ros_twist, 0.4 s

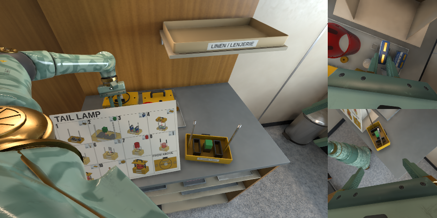R 572 -121 289, -16 47 -87, 95 31 0, 110. L 341 524 124, -20 -29 -93, -83 56 0, 21. Base. Head 39 46. Camera 106 51 618, 54 44 -72, 63 -78 0

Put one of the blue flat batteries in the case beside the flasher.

right_twist: {linear: {x: 0.000, y: 0.000, z: 0.000}, angular: {x: 0.00, y: 0.00, z: 0.00}}
right_gripper: {position: 0.110}
left_twist: {linear: {x: 0.114, y: -0.177, z: 0.117}, angular: {x: 0.05, y: -0.06, z: 1.20}}
left_gripper: {position: 0.000}
cmd_vel: {linear: {x: 0.000, y: 0.000}, angular: {z: 0.000}}
head: {pan: 0.00, tilt: 0.00}
